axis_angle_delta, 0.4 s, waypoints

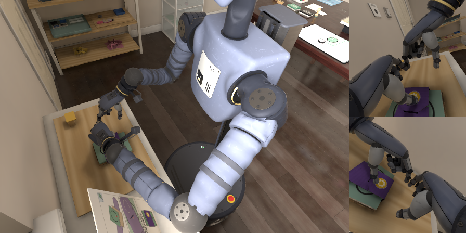R 465 -161 88, 16 1 -99, 98 10 17, 48, tips 15 4 125, 15 90 126, 6 44 74, -10 40 66, -21 39 59. L 491 -105 78, -5 -56 -83, -46 75 -48, 51, tips 11 0 124, 15 -88 125, 6 -43 75, -10 -40 67, -21 -39 60. Base. Camera 444 496 821, -26 -60 -76, -93 36 3

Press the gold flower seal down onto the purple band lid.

right position: 0.4 -3.6 2.4; rotation: -0.12 0.99 0.01 4.0; gripper: 7.2; thumb: 0.0 -1.7 -0.2; index: 0.1 1.5 -0.2; middle: -0.1 0.0 0.0; ring: 0.0 0.0 -0.1; little: 0.0 0.0 0.0
left position: -0.9 3.0 5.5; rotation: -0.89 -0.18 -0.41 0.1; gripper: 7.2; thumb: 0.4 1.3 -0.1; index: 0.0 -1.8 -0.2; middle: 0.0 0.0 0.0; ring: 0.0 0.0 -0.1; little: 0.0 0.0 -0.1
base: 0.0 0.0 0.0
